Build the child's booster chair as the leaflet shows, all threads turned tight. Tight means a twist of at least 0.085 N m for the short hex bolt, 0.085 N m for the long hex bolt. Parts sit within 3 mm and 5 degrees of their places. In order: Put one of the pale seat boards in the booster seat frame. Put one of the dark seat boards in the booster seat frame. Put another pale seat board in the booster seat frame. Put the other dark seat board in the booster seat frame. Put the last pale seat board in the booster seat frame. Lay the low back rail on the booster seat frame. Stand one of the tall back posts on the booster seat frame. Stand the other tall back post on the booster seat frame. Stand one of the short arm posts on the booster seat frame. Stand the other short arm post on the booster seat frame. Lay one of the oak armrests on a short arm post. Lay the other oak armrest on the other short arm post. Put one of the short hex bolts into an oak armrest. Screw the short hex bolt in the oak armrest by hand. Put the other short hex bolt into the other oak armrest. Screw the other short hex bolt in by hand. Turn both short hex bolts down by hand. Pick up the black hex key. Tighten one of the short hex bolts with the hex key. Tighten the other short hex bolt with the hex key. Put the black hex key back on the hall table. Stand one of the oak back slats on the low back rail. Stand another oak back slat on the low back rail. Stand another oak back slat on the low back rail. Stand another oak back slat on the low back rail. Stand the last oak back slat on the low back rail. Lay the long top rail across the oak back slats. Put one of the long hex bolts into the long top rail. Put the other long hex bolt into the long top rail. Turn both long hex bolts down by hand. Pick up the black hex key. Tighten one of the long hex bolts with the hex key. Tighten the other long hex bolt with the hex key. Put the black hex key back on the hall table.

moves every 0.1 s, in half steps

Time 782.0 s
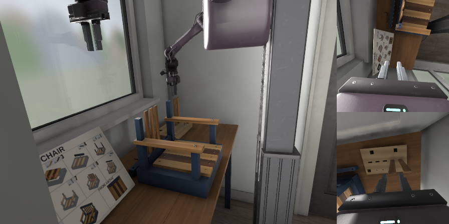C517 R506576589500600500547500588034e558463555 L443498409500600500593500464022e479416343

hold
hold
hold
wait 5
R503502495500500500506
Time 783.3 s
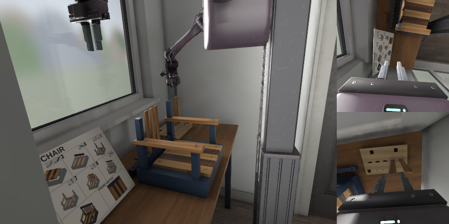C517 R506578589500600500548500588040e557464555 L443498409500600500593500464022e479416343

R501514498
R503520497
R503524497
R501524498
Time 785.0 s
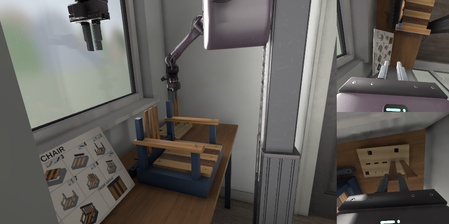C517 R506587588500600500548500588025e554468554 L443498409500600500593500464022e479416343

R501488498
R501472498
R501458498
R501452496
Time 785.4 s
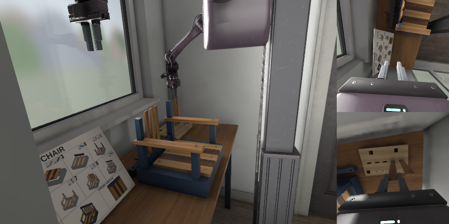C517 R506580589500600500548500588025e557466554 L443499409500600500593500464022e479416343

R496450484
R487448464
R476454440
R466468416500498500500
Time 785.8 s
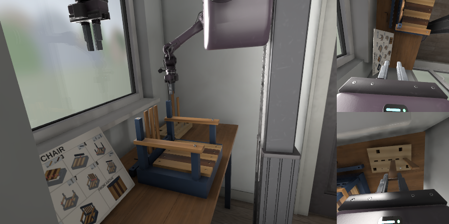C517 R503571581499600500547500588025e562462555 L443498409500600500593500464022e479416343

R461476403
R458478399
R460480399
R460480399500498498500
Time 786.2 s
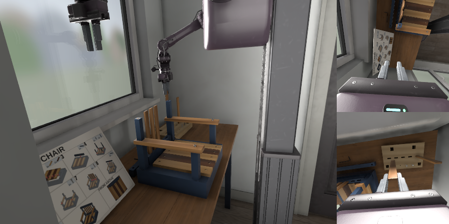C517 R492566557500600501547500588025e559461555 L443499409500600500593500464022e479416344

R460478399
R460478401498498500500
R462478400
R464478398500498500500e438494485
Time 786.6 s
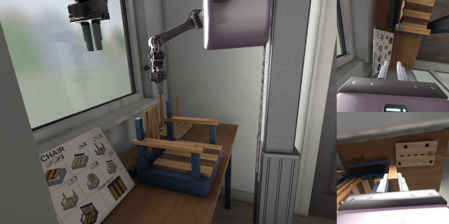C517 R483562536500600500545500589025e550461553 L443498409500600500593500464022e479416344

R468478397e433486480
R475478395500498500500e435490479
R487478394e443496479
R500478393500498500500e448500476
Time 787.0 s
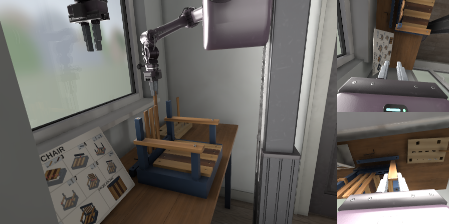C517 R478557512500600500544500590025e537459549 L443499409500600500593500464022e479416344

R512478394e450498475
R523480395498498500500e452498475
R529488402
R534500413500498500500
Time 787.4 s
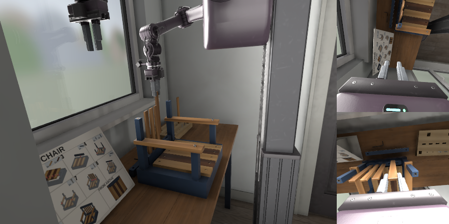C517 R483554490500600500543500590025e527459544 L443498409500600500593500464022e479415343

R525516438
R513534470
R505534495
R502516501
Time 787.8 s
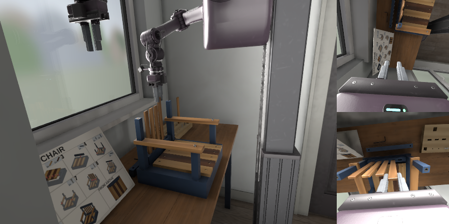C517 R485560484500600500542500591025e522463541 L443499409500600500593500464022e479416344

hold
hold
hold
hold
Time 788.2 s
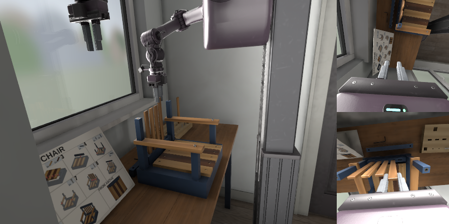C517 R485560484500600500542500591025e522463541 L443498409500600500593500464022e479416343

hold
R502498501
hold
hold
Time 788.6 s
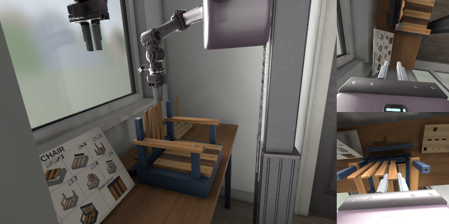C517 R485560484500600500542500591025e522463541 L443499409500600500593500464022e479416343

hold
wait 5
R502500500
R502502501
R505506503500498500500
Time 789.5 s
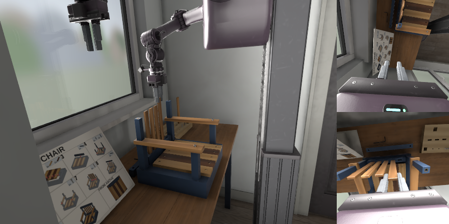C517 R485561484500600500542500591025e522463541 L443499409500600500593500464022e479416343

R504508501
R502508500
R502508500500500502500
R502510500
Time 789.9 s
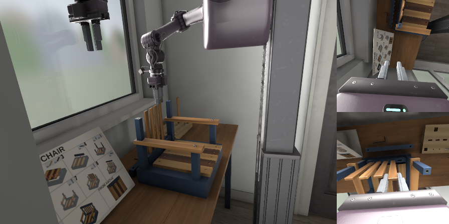C517 R485563485499600500542500591025e522464541 L443499409500600500593500464022e479416343

R502510500
R502508500
R502506500
R502508500
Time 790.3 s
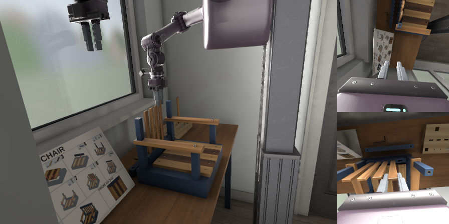C517 R485565484499600500542500591025e522465541 L443499409500600500593500464022e479416343

R502508500
R502508500
R502508500
R502508500
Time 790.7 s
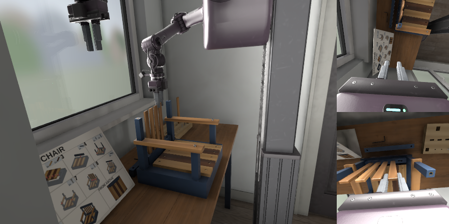C517 R485567484499600500542500591025e522467541 L443499409500600500593500464022e479416343

hold
hold
R502502501500500500510
R502502501500500500509
hold
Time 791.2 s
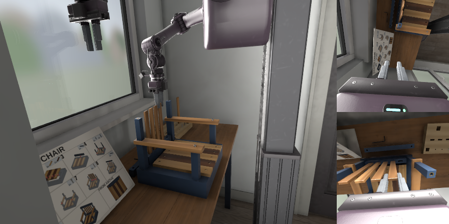C517 R485567485499600500542500591025e522467541 L443499409500600500593500464022e479416344

hold
hold
hold
R504496499
